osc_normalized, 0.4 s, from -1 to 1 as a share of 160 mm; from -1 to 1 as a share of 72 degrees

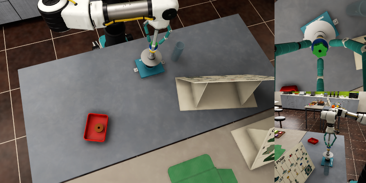R 489 23 1035, 0 0 -100, 93 38 0, 44, tips 0 -28 199, 25 14 200, -25 15 199. Base. Camera 934 -310 1791, -32 19 -93, 43 90 4

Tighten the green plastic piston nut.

[-0.002, -0.001, 0.001, 0.002, 0.001, 0.098, 0.89, 0.000, 0.066, 0.000, -0.064, -0.040, 0.000, 0.065, -0.038, 0.000, 0.000, 0.000, 0.000]
